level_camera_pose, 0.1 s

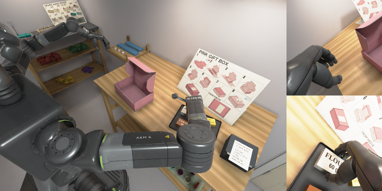R 276 682 517, 0 100 0, 55 0 84, 51, tips 16 15 124, 21 81 125, 4 81 125, -13 81 121, -28 80 109. L -268 464 872, 22 97 -8, -86 15 -48, 34, tips 15 -22 125, 21 -72 126, 4 -71 125, -13 -72 122, -28 -74 109. Base. Camera 1530, 0 72 70, 100 0 0
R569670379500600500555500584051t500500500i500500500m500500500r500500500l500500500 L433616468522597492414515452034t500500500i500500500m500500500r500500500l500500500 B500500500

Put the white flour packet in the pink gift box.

R566661381500600500555500584036t500517497i500490499m500495499r500497500l500497500 Lt500500499i500500499m499500500r500501500
